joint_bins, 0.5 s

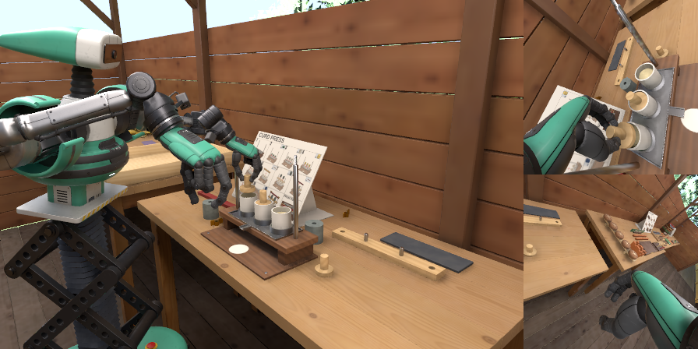R joints 124 81 -99 111 -105 77 -136, 509 -371 311, 0 0 -100, 98 -22 0, 31, tips 15 23 124, 24 70 126, 6 70 125, -10 40 66, -22 39 60. L joints 77 46 -69 122 42 -99 65, 488 136 197, -1 17 -99, -100 -5 0, 15, tips 15 -30 124, 23 -61 125, 6 -59 125, -10 -43 56, -22 -42 51. Torso joints 236. Base. Camera 719 -1016 553, -15 95 -28, 99 15 -3

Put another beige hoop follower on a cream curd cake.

128 128 128 128 128 128 128 84 128 128 128 128 128 128 128 128 128 128 128 128 128 128 128 122 130 123 128 117 134 130 1 129 126 127 128 129 127 128 128 128 128 128 128 128 128 128 128 128 128 128
